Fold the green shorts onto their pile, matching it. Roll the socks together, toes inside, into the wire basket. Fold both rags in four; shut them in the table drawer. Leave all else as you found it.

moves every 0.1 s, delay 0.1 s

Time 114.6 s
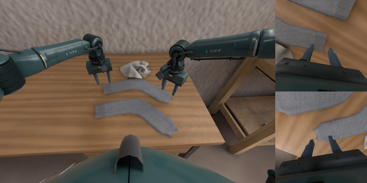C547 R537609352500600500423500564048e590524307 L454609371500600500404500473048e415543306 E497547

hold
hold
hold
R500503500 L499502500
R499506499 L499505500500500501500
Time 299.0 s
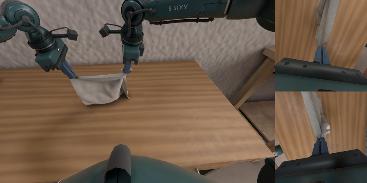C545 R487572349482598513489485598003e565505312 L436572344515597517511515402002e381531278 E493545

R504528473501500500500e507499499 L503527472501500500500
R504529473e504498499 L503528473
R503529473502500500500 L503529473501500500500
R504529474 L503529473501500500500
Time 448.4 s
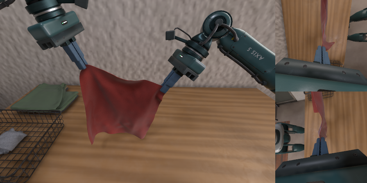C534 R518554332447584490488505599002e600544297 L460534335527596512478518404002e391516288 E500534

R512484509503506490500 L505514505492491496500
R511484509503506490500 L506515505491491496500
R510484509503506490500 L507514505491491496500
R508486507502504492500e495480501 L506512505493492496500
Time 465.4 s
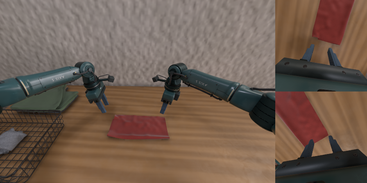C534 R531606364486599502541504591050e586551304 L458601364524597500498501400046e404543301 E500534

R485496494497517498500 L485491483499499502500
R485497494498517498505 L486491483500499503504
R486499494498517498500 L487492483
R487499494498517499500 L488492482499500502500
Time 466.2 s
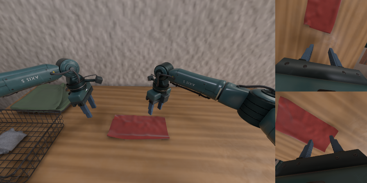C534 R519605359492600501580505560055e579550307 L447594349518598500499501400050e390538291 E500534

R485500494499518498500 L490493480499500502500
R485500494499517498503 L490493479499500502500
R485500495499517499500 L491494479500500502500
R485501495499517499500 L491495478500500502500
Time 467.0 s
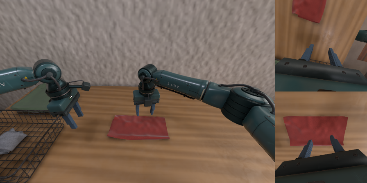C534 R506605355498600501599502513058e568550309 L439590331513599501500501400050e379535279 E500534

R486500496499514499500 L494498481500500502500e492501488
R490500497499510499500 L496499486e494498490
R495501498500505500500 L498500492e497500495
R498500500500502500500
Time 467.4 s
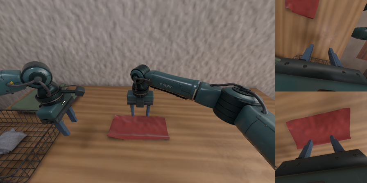C534 R501605353501600500600499495058e563549310 L437588324510599501500501400050e375534274 E500534

hold
hold
R500506500
R500513500 L500499500
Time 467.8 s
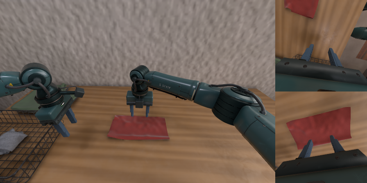C534 R501606353500600500600500494058e562550310 L437589324510599501500501400050e375536273 E500534

R500523500
R499529501
R499532501
R498530501
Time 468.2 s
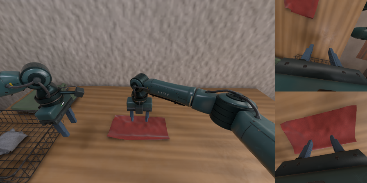C534 R500616353500600500600500494058e561554309 L437589324510599501500501400050e375536273 E500534

R499525500
R499518500
R500509500
R500504500
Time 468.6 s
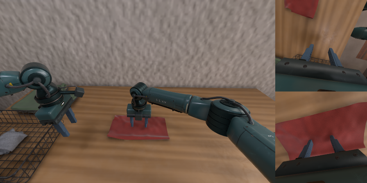C534 R500625353500600500600500494058e560559308 L437589324510599501500501400050e375536273 E500534

hold
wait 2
R500501500
R500503500
R500504500
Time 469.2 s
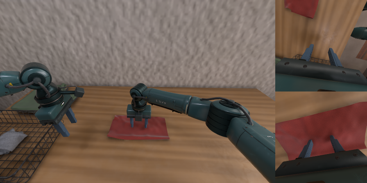C534 R500626353500600500600500494058e559560308 L437589324510599501500501400050e375536273 E500534

R500504500
R500504500
R500503500500500500493
R500503500
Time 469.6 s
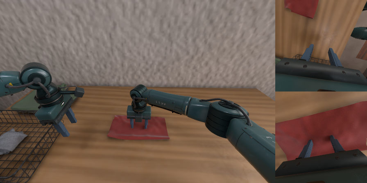C534 R500628353500600500600500494058e559560308 L437589324510599501500501400050e375536273 E500534

R500504500500500500491
R501504500499500500490
hold
hold
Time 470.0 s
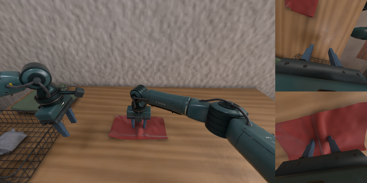C534 R500628354500600500600500494042e559561308 L437589324510599501500501400050e375536273 E500534

R501504500500500500490
R501504500500500500490
hold
hold
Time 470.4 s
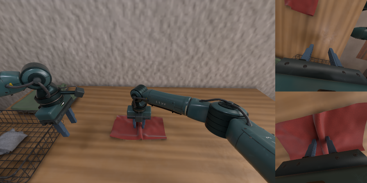C534 R500628354500600500600500495032e559561308 L437589324510599501500501400050e375536273 E500534

R500504499500500500491
hold
hold
hold
R501504500500500500491
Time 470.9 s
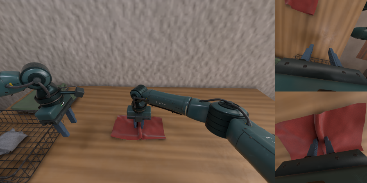C534 R500628354500600500600500495024e559561308 L437589324510599501500501400050e375536273 E500534

hold
hold
hold
R500504499499500500492
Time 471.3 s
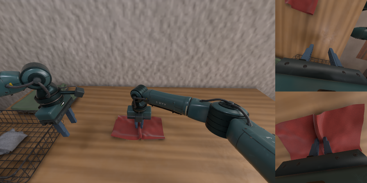C534 R500628354500600501600500495015e559561308 L437589324510599501500501400050e375536273 E500534

R500504499499500500492
R499504499500500500495
R499503499500500500495
hold
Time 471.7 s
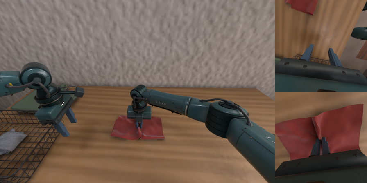C534 R500627354500600501600500495004e559561308 L437589324510599501500501400050e375536273 E500534

hold
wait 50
R500497500
R500489499
R500478500
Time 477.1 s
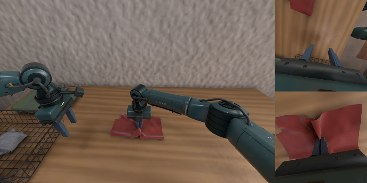C534 R500627353500600500600500495003e559560308 L437589324510599501500501400050e375536273 E500534

R499470500
R499467500
R500467499
R501468499499501499500
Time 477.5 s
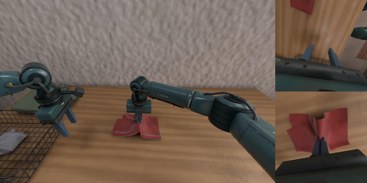C534 R500616353500600500600500495003e561555309 L437589324510599501500501400050e375536273 E500534

R501468499
R502467498500500500500
R504468497
R506468496
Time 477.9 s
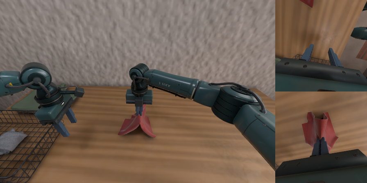C534 R500602353500600500600500494003e562548310 L437589324510599500500501400050e375536273 E500534

R505470495
R505475496
R504482497
R502491498
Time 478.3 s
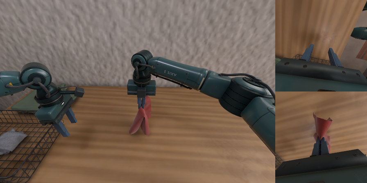C534 R503590351500600500600500494003e565542310 L437589324510599501500501400050e375536273 E500534

R500497499
hold
hold
hold
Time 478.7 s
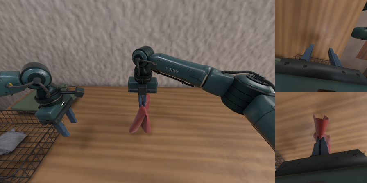C534 R503587351500600500600500494003e566541310 L437589324510599500500501400050e375536273 E500534

hold
hold
hold
hold
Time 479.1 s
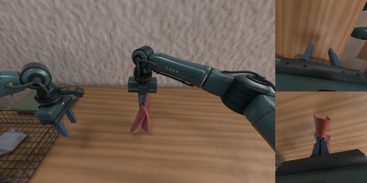C534 R503587351500600500600500494003e566541310 L437589324510599501500501400050e375536273 E500534

hold
hold
hold
hold
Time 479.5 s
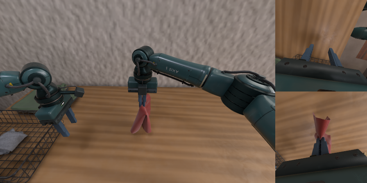C534 R503587351500600500600500494003e566541310 L437589324510599501500501400050e375536273 E500534

hold
hold
hold
hold
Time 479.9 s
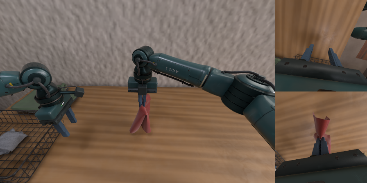C534 R503587351500600500600500494003e566541310 L437589324510599501500501400050e375536273 E500534

hold
hold
hold
B499500500
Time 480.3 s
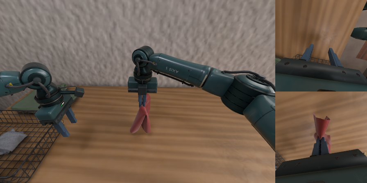C534 R503587351500600500600500494003e566541310 L437589324510599501500501400050e375536273 E500534

B493500500
B481498500
B467497500
B454495499
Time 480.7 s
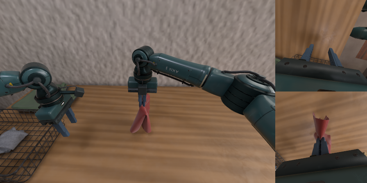C534 R503588351500600499600500494003e566541309 L437590323511599500500500400050e375536272 E500534

B445495499
B439494499
B438494499
B440494499
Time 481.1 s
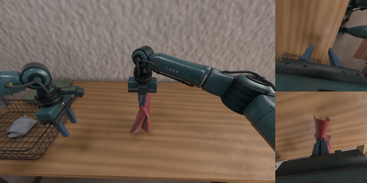C534 R503587351500600500600500494003e566541310 L437589324510599500500500400050e375536273 E500534

B447495499
B457496499
R500501501 B471498500
B485499500
